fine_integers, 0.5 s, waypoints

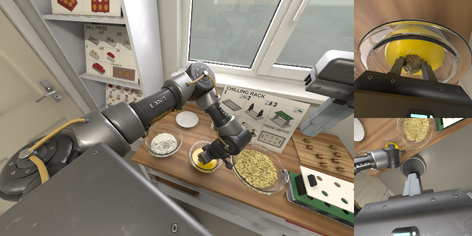R 377 -84 470, 0 0 -100, 0 -100 0, 0. L 441 92 32, 10 28 -95, -93 36 0, 43. Base. Head 34 46. Camera 117 44 644, 58 40 -72, 57 -82 0
37654,-8392,47048,-31402,55,23,0,44091,9218,3210,-16308,23771,2534,4298,0,0,0,6006,7978

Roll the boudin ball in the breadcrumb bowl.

37674,-8298,47042,-31403,55,24,38,44083,9342,3180,-16272,23695,2613,4251,-1,-1,2,5992,7965
